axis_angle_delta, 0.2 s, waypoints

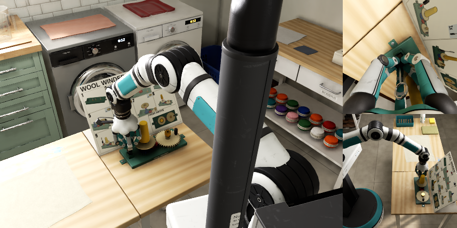R 687 227 82, 2 -7 -100, 31 -95 7, 12, tips 0 -14 146, 17 -6 146, 8 11 146, -8 11 146, -16 -5 146. Base. Camera -313 341 960, 77 -23 -59, -28 -96 0

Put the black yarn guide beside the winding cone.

position: 0.0 0.0 -0.1; rotation: 0.92 -0.22 -0.34 0.8; gripper: 0.0; thumb: 0.0 0.8 -0.4; index: -1.3 0.3 -0.7; middle: -0.2 -0.9 -0.4; ring: 0.3 -0.9 -0.5; little: 1.2 0.2 -0.6
base: 0.0 0.0 0.0
